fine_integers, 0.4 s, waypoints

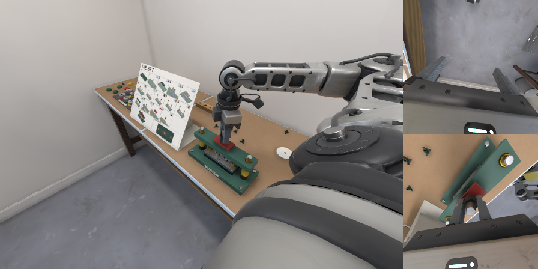R 316 -396 930, 0 0 -100, -80 59 0, 27. L 450 187 1143, 0 0 -100, 0 100 0, 110. Base. Head -46 40. Camera 99 -61 1271, 53 -55 -64, -72 -70 0
31630,-39648,93046,-14129,28034,23,2706,44968,18707,114313,-27,31413,-15,11000,0,0,0,-8000,7003

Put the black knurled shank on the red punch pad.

31631,-39649,92896,-18625,25277,29,4206,44962,18699,114318,-27,31411,-12,11000,-6,0,-2,-7989,6999
